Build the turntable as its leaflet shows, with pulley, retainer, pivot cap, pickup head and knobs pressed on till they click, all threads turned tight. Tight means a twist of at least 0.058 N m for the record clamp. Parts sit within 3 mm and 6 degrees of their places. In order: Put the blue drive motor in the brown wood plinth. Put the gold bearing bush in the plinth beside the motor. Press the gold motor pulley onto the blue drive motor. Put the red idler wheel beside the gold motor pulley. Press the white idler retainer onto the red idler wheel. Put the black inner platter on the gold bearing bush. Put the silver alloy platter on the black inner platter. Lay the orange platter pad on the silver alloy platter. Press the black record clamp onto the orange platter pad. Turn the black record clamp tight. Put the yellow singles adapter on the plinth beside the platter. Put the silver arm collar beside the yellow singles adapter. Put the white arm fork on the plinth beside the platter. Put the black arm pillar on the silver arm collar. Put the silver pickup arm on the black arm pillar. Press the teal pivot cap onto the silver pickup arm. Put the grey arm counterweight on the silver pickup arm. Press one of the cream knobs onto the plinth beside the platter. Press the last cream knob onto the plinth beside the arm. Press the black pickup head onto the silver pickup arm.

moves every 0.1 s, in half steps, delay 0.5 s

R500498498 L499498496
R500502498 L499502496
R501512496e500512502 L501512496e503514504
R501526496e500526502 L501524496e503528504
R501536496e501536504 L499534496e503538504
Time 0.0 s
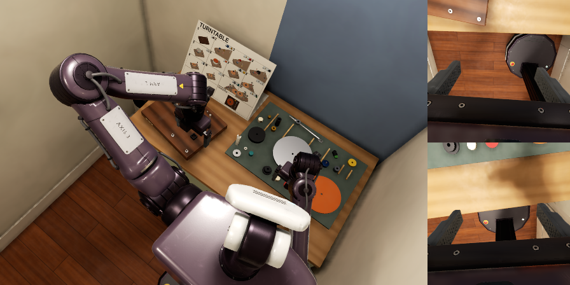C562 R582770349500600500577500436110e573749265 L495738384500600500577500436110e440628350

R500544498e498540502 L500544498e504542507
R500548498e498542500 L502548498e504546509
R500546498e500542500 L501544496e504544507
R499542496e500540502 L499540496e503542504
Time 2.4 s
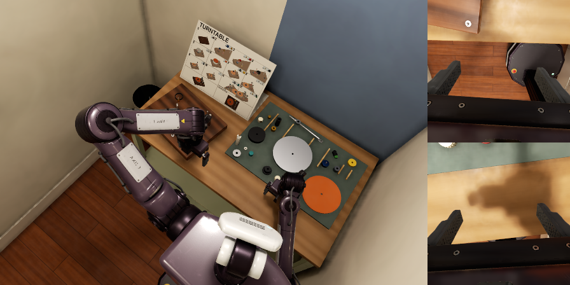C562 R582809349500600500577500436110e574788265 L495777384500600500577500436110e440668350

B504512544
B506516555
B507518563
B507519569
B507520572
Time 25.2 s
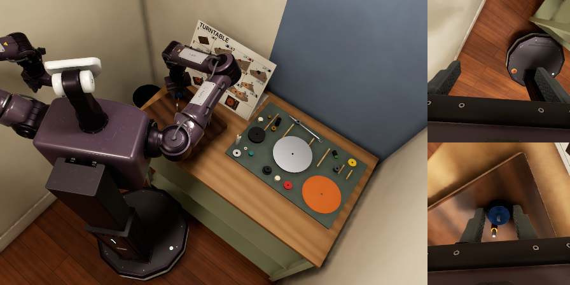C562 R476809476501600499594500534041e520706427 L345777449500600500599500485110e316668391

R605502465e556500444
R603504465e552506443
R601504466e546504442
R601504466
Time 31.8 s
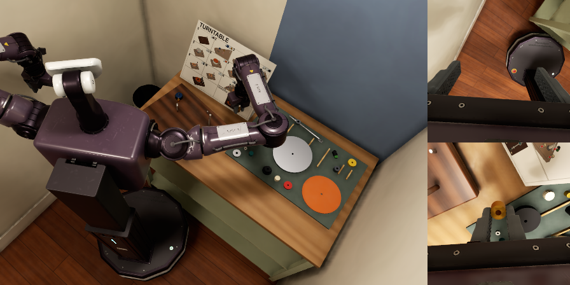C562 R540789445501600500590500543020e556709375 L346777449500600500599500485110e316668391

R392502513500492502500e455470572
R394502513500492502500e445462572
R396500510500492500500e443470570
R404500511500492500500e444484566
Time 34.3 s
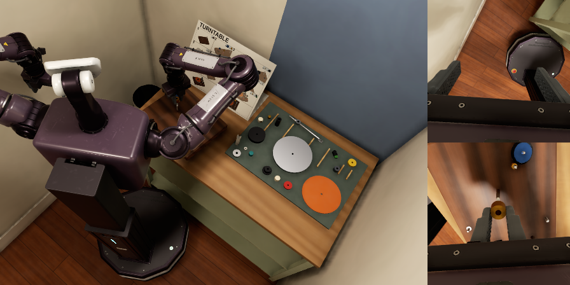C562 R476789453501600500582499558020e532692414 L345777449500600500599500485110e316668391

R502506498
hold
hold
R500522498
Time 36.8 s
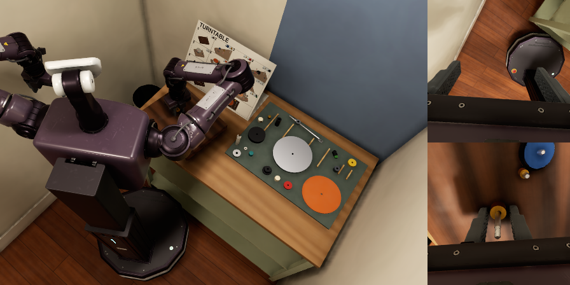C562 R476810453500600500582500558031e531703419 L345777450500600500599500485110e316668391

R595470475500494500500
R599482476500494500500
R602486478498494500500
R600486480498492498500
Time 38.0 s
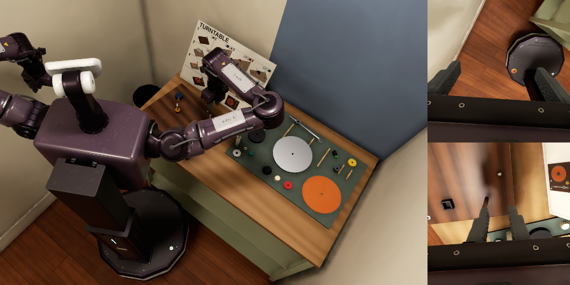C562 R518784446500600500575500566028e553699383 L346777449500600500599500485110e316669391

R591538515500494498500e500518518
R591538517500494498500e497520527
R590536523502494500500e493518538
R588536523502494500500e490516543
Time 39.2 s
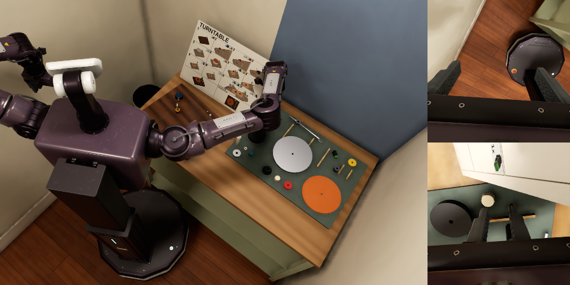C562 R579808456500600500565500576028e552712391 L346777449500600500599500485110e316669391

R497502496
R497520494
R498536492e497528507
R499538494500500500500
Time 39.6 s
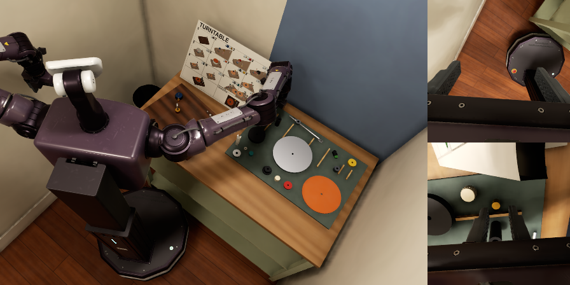C562 R585810457500600500564500577028e550714396 L346777449500600500599500485110e316668391

R499536494
R498520498
hold
hold
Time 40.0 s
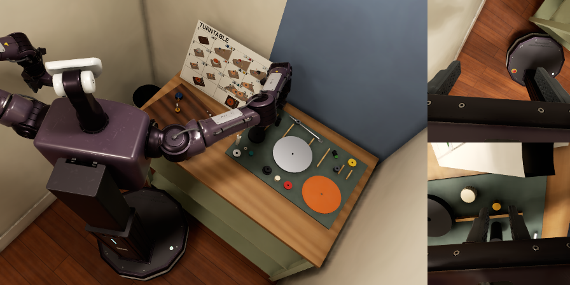C562 R585812457500600500564500577028e550715396 L346777449500600500599500485110e316668391

R498496498500500500478
hold
hold
hold
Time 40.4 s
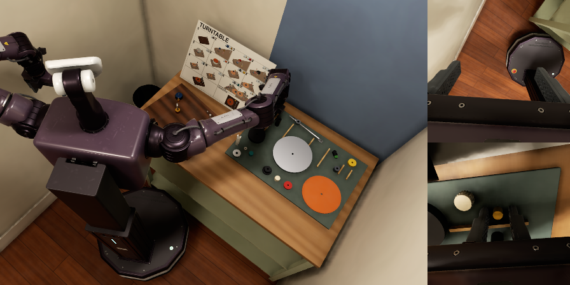C562 R585820457500600500564500577028e550720397 L346777450500600500599500485110e316668392

hold
hold
hold
hold
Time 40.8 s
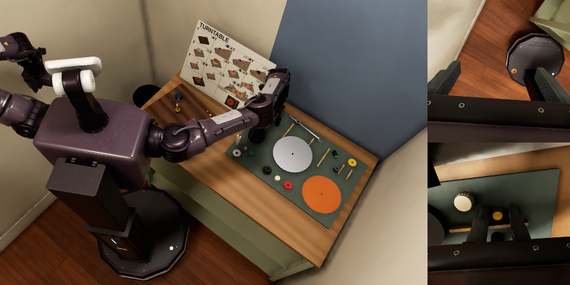C562 R585820457500600500564500577028e550720397 L346777449500600500599500485110e316668392

hold
R497498496
R495496497
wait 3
R495468497
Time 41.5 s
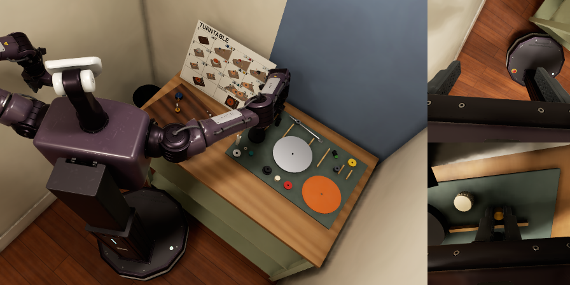C562 R585820457500600500564500577013e550720397 L346777449500600500599500485110e316668392

R487440496
R454442493500504500500
R414462488500510500500
R396476488500512500500
R390482491500510500500
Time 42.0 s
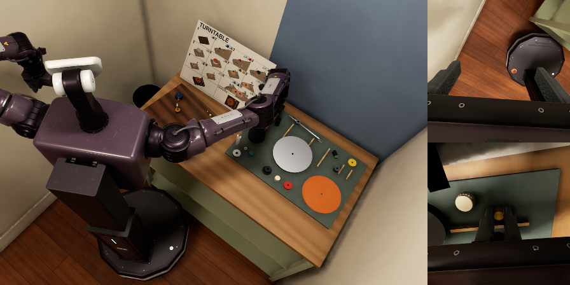C562 R584819457500600500564500577013e550720397 L346777449500600500599500485110e316668392

R389484493498510500500e502492491
R388484500500510502500e498490502
R388486502500512502500e493492518
R389486504498512500500
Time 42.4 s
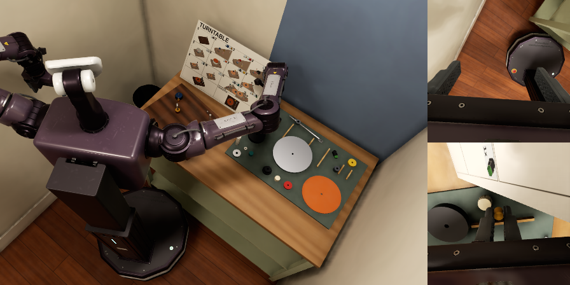C562 R574809455500600500566500575013e553715388 L346777449500600500599500485110e316668392

R390484509500510500500
R391486513500510502500e481484547
R391486515500512502500e474478556
R392482521500512500500e466480566
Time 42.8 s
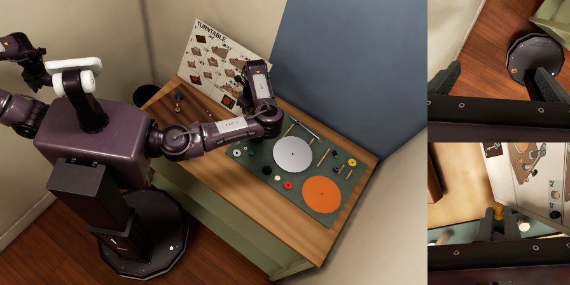C562 R551806455500600501572499569013e555714384 L346777449500600500599500485110e316668392

R393484527500512502500e457474572
R396486531500512502500e448478576
R399486536500510500500e443484574
R400486540500510500500e433478574
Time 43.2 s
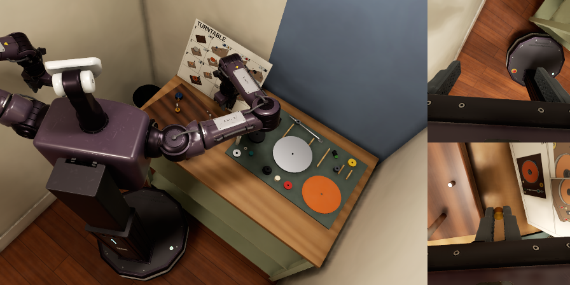C562 R526803457500600500578499563013e552711392 L346777449500600500599500485110e316668391

R402486542500510502500e426478570
R410486540500510502500e428488561
R430490530500508500500
R453494519500506500500
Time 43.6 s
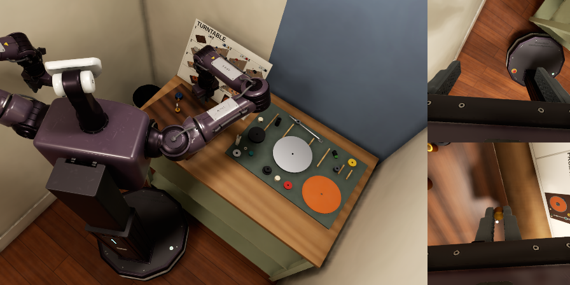C562 R503800463500600500583500555013e543706406 L346777449500600500599500485110e316668391

R477496509
hold
hold
hold
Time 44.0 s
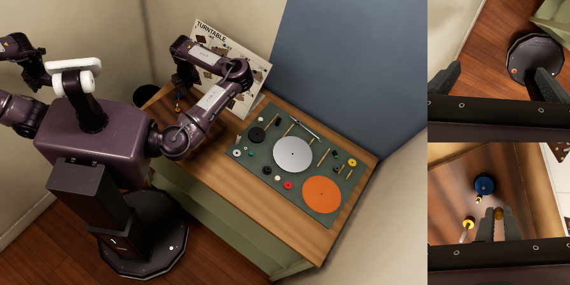C562 R482797473500600500587500549013e528702421 L345777450500600500599500485110e316668391

hold
hold
R504500497
R506500497
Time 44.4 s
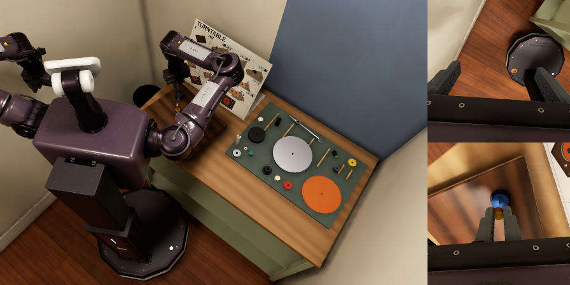C562 R475796476500600500589500546013e523703425 L345778449500600500599500485110e316668391

hold
hold
hold
R501510496
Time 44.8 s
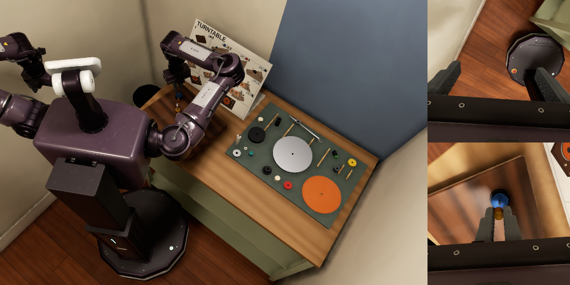C562 R475796476500600500589500546013e523703425 L345777449500600500599500485110e316668391

R501520496
R503526495502500502500
R502524498
R501520496
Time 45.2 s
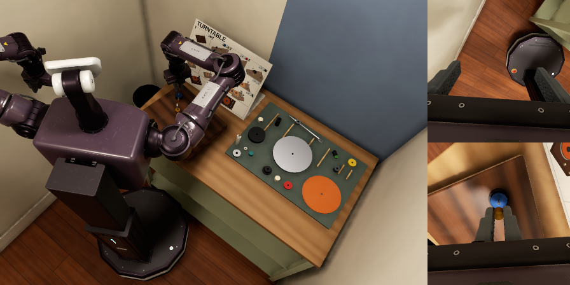C562 R476796476500600500589500546013e524703425 L345777449500600500599500485110e316668391

R502514498
R502510498
R502510498
hold
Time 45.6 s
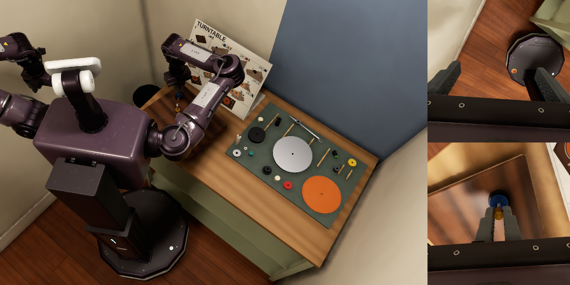C562 R476800475500600500589500547013e524705425 L345777450500600500599500485110e316668391

hold
hold
R502508498
R502516498
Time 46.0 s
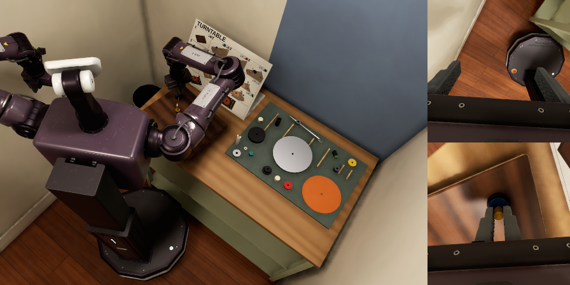C562 R476804475500600501589500547013e524707425 L345777449500600500599500485110e316668391

R502520498
R502520498
R502520498
hold
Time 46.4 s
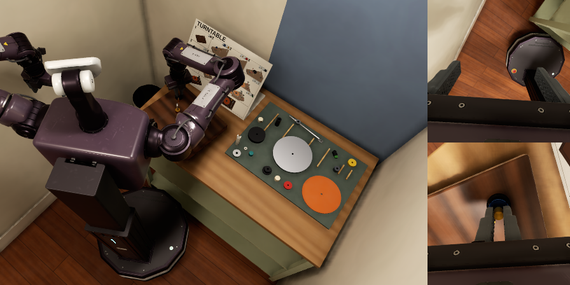C562 R476805475500600501589500547013e524707426 L345777449500600500599500485110e316668391

hold
R502510498
R502500498498500500510
R502498498e496490501
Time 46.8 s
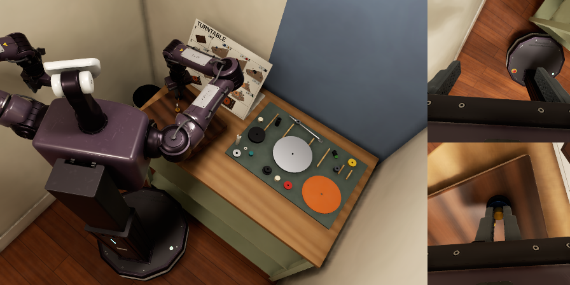C562 R476807475500600501589500546013e524709426 L345777449500600500599500485110e316668391

Re493494504
hold
R501498496
hold
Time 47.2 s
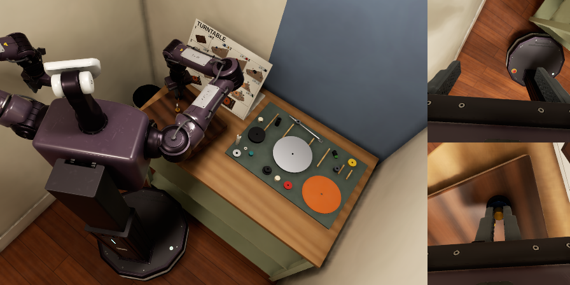C562 R476807475500600501589500547013e523709426 L345778449500600500599500485110e316668392

R502494498502500500527
R505470495
R514448489
R545458471500498500500
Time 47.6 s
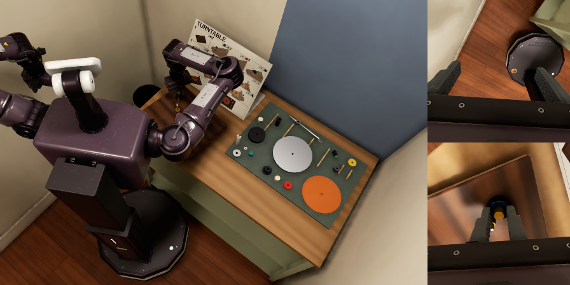C562 R476807475500600500589500547023e523708426 L345777449500600500599500485110e316668391

R574480453
R592496447498498500500e564494441
R596502450e561494435
R597504454500498500500
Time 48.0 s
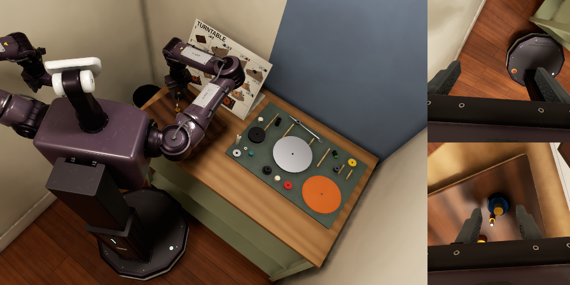C562 R476802475500600501589500546050e524706425 L345777450500600500599500485110e316668391

R598504458500496500500
R598504460
R599504464500498498500
R602506468500498498500
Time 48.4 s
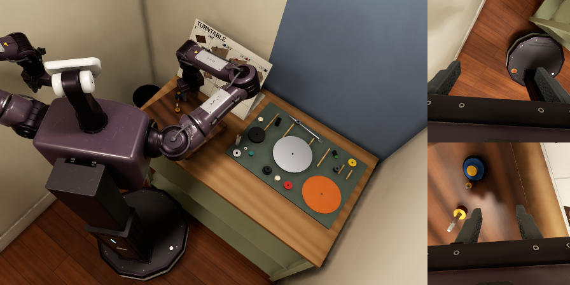C562 R493798465500600500588500548050e536703414 L346777449500600500599500485110e316668391

R602504472500498500500e523508442
R603504476500498500500e519506449
R602504480500496498500e514508458
R603506484
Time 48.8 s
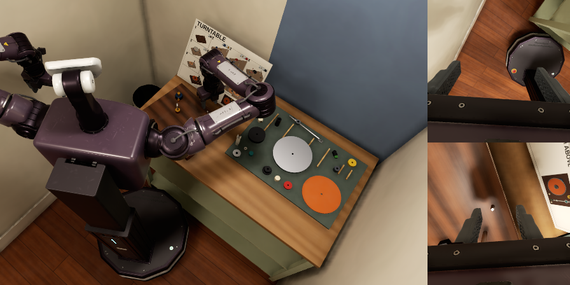C562 R514799457499600500587500550050e548705398 L346777449500600500599500485110e316668391

R604504488
R604502492500498500500
R603504496500496500500
R600504499
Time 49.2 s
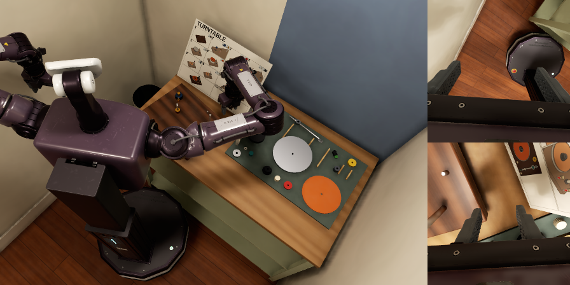C562 R537801451499600500586501551050e554708384 L346777449500600500599500485110e316668391

R592504502502498498500
R570504503502498498500
R547506501
R522502500
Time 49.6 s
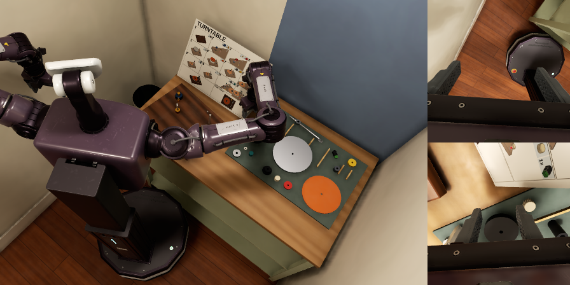C562 R560802449499600500585501553050e556710379 L346777449500600500599500485110e316668391

hold
hold
hold
hold
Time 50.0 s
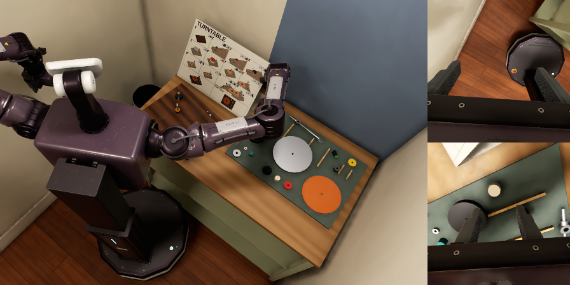C562 R578803449499600500584500554050e555711382 L346777449500600500599500485110e316668391

R496498499
R494498499
hold
hold
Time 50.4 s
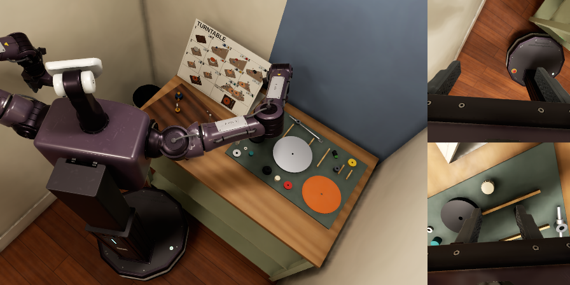C562 R580804449500600500584500554050e555711383 L346777449500600500599500485110e316668391

hold
B500500498
B500501489
B501503474
B502506459
